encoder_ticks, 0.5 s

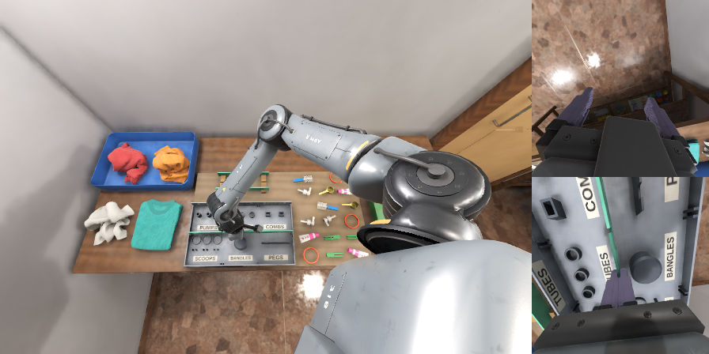R joints 64 26 -115 90 -55 -22 123, 361 -140 62, -2 -2 -100, -50 87 0, 3. L joints -17 9 12 118 43 -107 39, 300 400 179, 0 0 -100, 100 0 0, 94. Torso joints 619. Base. Camera 190 -54 930, 21 -38 -90, -87 -48 0
2777,2339,740,3068,1426,1794,3443,3,1854,2148,2181,3390,2541,831,2492,94,619,0,0,2048

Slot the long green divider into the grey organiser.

2764,2345,735,3067,1457,1775,3427,0,1855,2148,2182,3389,2541,831,2492,94,619,0,0,2048
